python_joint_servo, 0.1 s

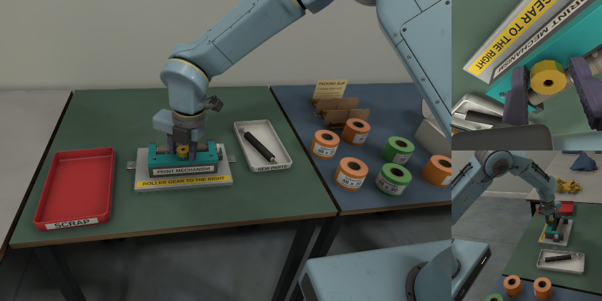R joints -26 47 30 96 -45 54 -91, 441 392 75, 0 -1 -100, 54 84 -1, 38. Torso joints 503. Camera -63 432 510, 75 -18 -64, -18 -98 7
arm.servo_j([-0.460, 0.817, 0.527, 1.668, -0.788, 0.947, -1.596])
arm.gripper.move(0.038)
torso.move(0.503)

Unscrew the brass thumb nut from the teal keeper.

arm.servo_j([-0.536, 0.794, 0.427, 1.667, -0.673, 0.913, -1.166])
